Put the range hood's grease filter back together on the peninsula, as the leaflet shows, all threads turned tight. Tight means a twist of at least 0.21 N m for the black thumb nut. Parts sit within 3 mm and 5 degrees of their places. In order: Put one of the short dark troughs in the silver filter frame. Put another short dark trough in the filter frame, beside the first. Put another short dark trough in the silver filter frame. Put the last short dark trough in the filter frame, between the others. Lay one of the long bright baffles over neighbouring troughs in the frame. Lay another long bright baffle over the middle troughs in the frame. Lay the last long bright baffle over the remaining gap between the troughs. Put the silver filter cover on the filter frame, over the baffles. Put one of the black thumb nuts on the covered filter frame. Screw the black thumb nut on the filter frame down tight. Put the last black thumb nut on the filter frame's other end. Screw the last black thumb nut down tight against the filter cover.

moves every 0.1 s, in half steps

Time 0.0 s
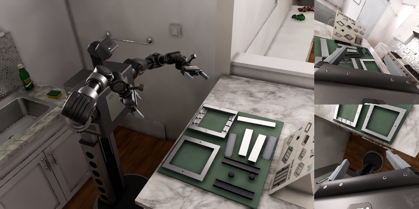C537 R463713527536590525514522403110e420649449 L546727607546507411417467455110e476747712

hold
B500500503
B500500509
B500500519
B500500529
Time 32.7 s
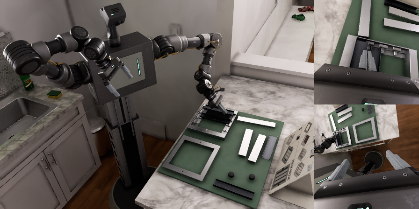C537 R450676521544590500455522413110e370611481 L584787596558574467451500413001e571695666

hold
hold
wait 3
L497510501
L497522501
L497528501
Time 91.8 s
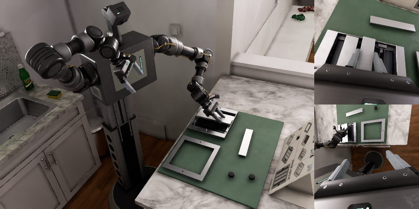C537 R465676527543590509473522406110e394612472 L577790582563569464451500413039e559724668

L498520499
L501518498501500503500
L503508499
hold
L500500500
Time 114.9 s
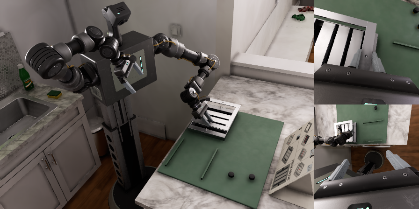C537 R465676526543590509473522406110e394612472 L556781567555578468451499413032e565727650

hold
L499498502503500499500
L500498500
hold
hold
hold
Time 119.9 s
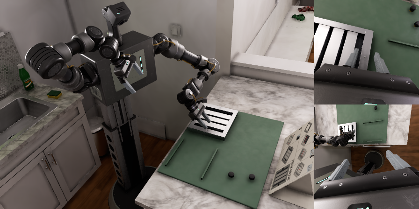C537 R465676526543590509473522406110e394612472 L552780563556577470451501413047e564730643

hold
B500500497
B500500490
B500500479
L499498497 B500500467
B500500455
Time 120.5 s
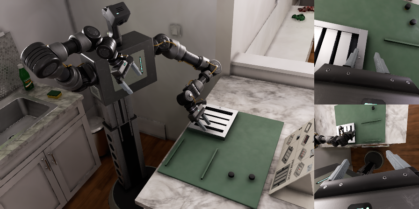C537 R461676525543590506468522408110e387612474 L550780556554577467446501416047e566730636

B500500446
R496500499 L496500499 B500500438
B500500432
R497500501 L498500499 B500500426
B500500420
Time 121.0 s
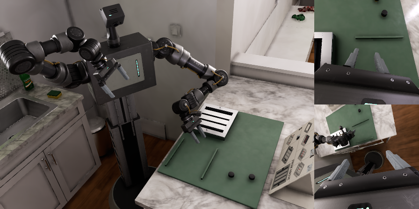C537 R443676519543590496448522417110e360612487 L536780529545577455428501430047e571730603

B500500418
B500500417
B500500419
B500500423
B500500427
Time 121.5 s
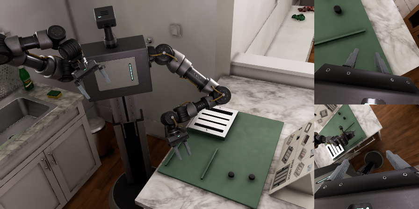C537 R419676518541590484426522436110e330612511 L511780501530577444411501454047e566730561

L502500501 B500500431
B500500440
B500500447
B500500457
L502500501 B500500468
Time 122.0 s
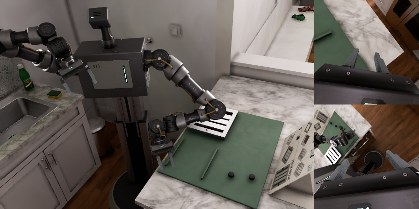C537 R402676522536590476414522453110e314612534 L489780485518577439403501474047e555730532

B500500480
R504500499 L504500501 B500500491
L504500501
hold
hold
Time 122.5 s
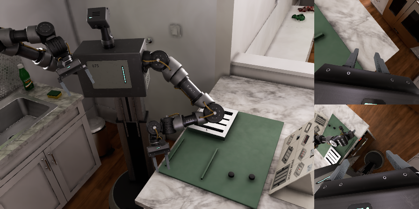C537 R399676523535590474413522457110e311612538 L485780483515577438403501478047e553730528

hold
hold
L501498498
L507496488496500501500
L518488468489502502500
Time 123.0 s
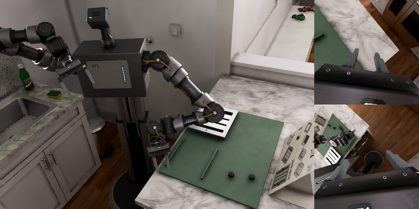C537 R399676523535590474413522456110e312612538 L485780482515577438403501477047e553729528

L530478447482504504500e532458499
L544470431479506505500
L562468425482506508500
L578466426486504510500e558420517
L596470441494502511500e559414526
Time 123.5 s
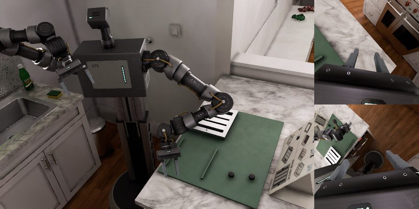C537 R399676523535590474413522456110e311612538 L498773466509567426402493482047e564714529

L613470458503498510500e557406529
L626476480514492509500e552410538
L626480499518484509500e543422539
L619480512520480509500
L601484520519480507500
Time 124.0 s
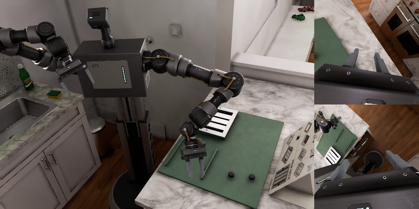C537 R399676523535590474413522456110e311612538 L528767461509574434405487472047e576693538

L572488520515484505500
L540492513509490503500
L515498505
hold
L498500499
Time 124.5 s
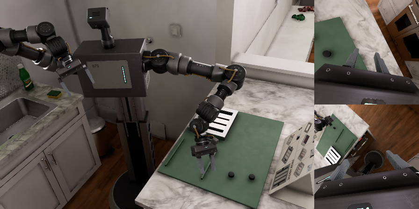C537 R399676523535590474413522457110e311612538 L538765464512579440408486464047e579688542

hold
hold
hold
L500500500
L505504498502496501500
L518510496503490503500
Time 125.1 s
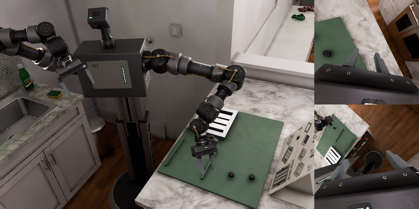C537 R399676523535590474413522456110e312612538 L539765464512580441408486462047e579689542

L535518492506482507500
L555526488511472510500
L572532488514464514500
L586536493517454517500e495498485
L594538498518446520500e492496480
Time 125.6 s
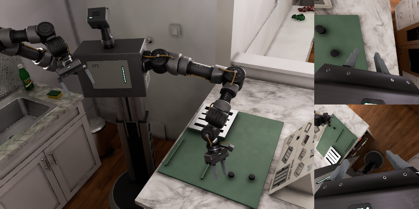C537 R399676523535590474413522456110e311612538 L555773461518587455426482435047e578689540

L600534505520438522500
L603530514519430524500
L598522523518426526500
L591516531518422526500e492498482
L581508536516420525500e490494475
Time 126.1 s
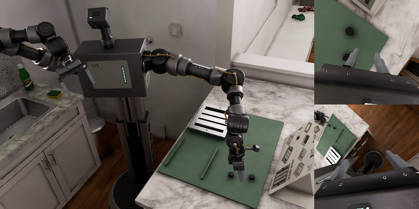C537 R399676523535590474413522457110e311612538 L580779466517597482484485402047e576690535

L567502537514422524500e490496479
L555498537513426524500e491498484
L543494535510432521500e494498487
L530492530509444516500e493498489
L521492523506454513500e495498490
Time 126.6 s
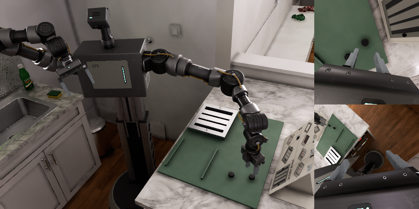C537 R399676523535590474413522457110e312612538 L592778475504600498543497410047e574689531

L513494516505466510500
L507496509502478507500
hold
L501498503
hold
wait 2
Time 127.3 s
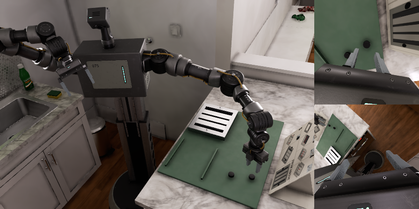C537 R399676523535590474413522456110e312612538 L593778477500600499555500416047e574688530

L501522503
L505546504503500499500
L504568506
L503572503
L501564503
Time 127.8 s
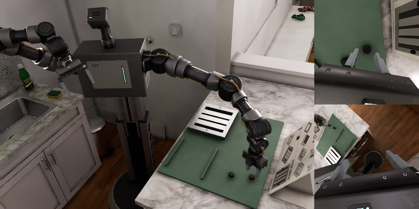C537 R399676523535590474413522457110e311612538 L594789477500600501555501416047e571695527

L500546500
L500526500
L500514500
hold
hold
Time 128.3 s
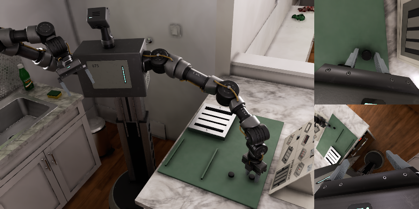C537 R399676523535590474413522457110e312612538 L594796477500600501555500416047e568699525

hold
L500482500
L498462499
L497444501500494500500
L495440502500490500500
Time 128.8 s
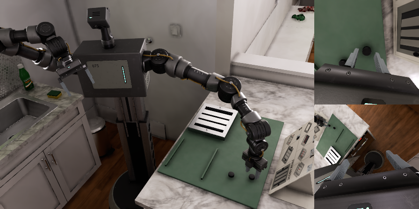C537 R399676523535590474413522457110e312612538 L594789477501600501557500418047e570695527

L497456503500488500500
L496482501499488502500
hold
L498504499500496500500
hold
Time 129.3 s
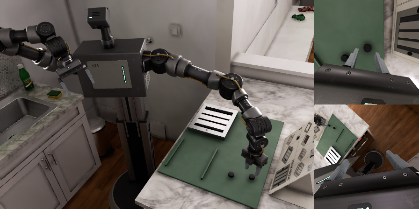C537 R399676523535590474413522457110e312612538 L593785478500600500562500422047e572692529

hold
hold
hold
hold
hold
L502508501500506500500
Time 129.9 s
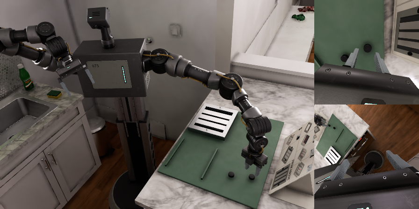C537 R399676523535590474413522457110e312612538 L593785478500600500562500421047e572692529

L503520499500510500500
L503536499500512500500
L503546499500512500500
L503542499
L502532501
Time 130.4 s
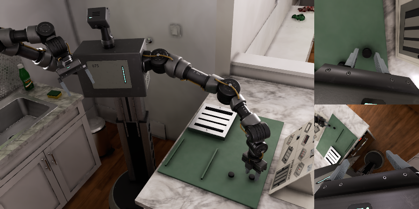C537 R399676523535590474413522457110e311612538 L594794477500600500555500417047e569697526

L500520500
L499510502
L500502500
hold
hold
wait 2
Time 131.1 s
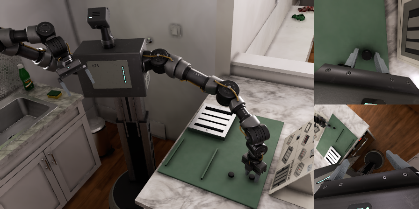C537 R399676523535590474413522457110e312612538 L594796477500600500555500417047e568699525

L500500500500500500460
L499500502500500500460
L497500501500500500460
L500498500500500500465
hold
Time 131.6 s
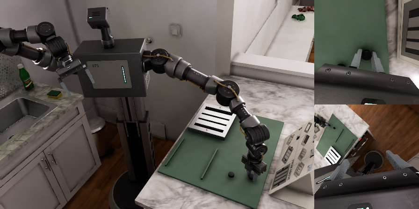C537 R399676523535590474413522456110e312612538 L594796477500600500555500417028e568699525

hold
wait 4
L500482500
L499462502
L497438508
L493426519500496500500
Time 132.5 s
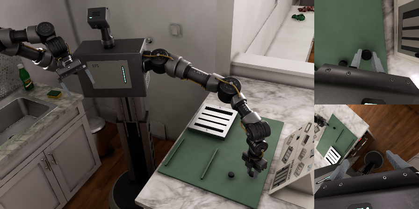C537 R399676523535590474413522457110e312612538 L594790478500600500555500417028e571695528

L488422545500488500500
L482430572499480502500
L476442595499476502500
L472458605501474503500
L469470608501472503500
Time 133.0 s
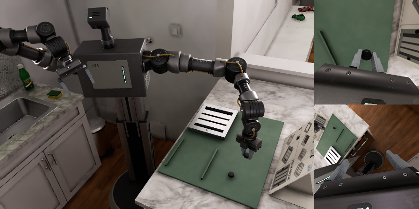C537 R400676523535590474413522456110e312612538 L589773496501600500568499427028e582681551

L469478608501472503500
L468484612502470501500e514444595
L470488612499470502500
L470494612499470502500
L471500615501470503500
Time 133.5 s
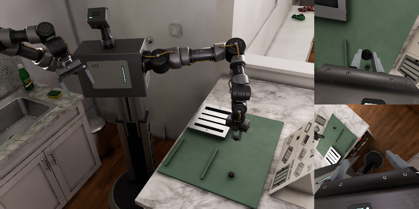C537 R399676523535590474413522457110e312612538 L582770523501600500584499446028e585667574

L470506611501472503500
L471510609500472500500e488464572
L473514599500474500500e487474564
L476520583500478500500
L483524558499484502500
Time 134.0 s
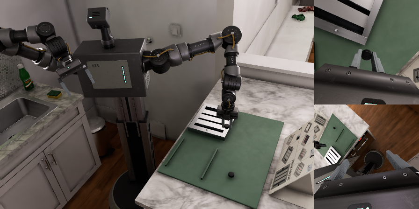C537 R399676523535590474413522456110e311612538 L575773549500600500594499467028e582658590

L491526535500490500500
L497518514
hold
L500500500
hold
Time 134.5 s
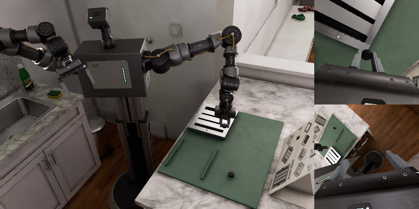C537 R400676523535590474413522457110e311612538 L573776553500600500596500471028e582658591

hold
B500500504
B500500515
B500500532
L501500503 B500500548
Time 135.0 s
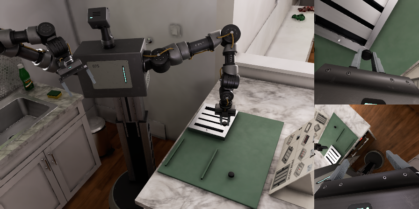C537 R402676522536590476415522453110e314612534 L575776559501600500597499475028e582658598

R504500501 B500500561
L502500505 B500500568
B500500572
R500500500 L499500502 B500500569
B500500564
